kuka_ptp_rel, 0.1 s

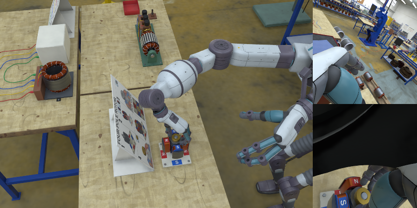R joints 122 13 -88 56 126 -100 -98, 798 30 153, -1 -1 -100, -82 58 0, 45, tips 22 25 153, 34 90 154, 9 91 155. L joints 33 132 28 124 -103 67 -27, 668 324 577, 81 -27 -52, -30 -95 3, 119, tips 21 14 152, 30 -130 154, 6 -130 154. Torso joints 383. Base. Camera 963 770 1267, -6 -65 -76, -100 10 0

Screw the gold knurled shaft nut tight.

R: PTP_REL {A1 0.01, A2 0.05, A3 0.01, A4 0.08, A5 0.00, A6 0.02, A7 0.03}
R: GRIP(44.1)
R: SET_middle({middle_x 0.0, middle_y -1.0, middle_z 0.0})
